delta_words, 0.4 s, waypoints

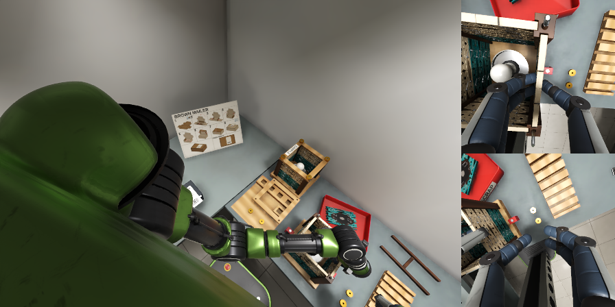R 465 747 -73, 15 98 11, 33 5 -94, 20, tips 0 -19 145, 12 18 146, -12 18 147. L 413 815 73, 13 99 10, 67 -1 -74, 3, tips 0 11 145, 12 -9 145, -12 -9 145. Base. Camera 993, 0 82 58, 100 0 0

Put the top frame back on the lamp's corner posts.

R right 0 open 1t500500500i500500500m500500500 L right 2 up 30 near 1 open 9t500505500i500495500m500495500 B500500500
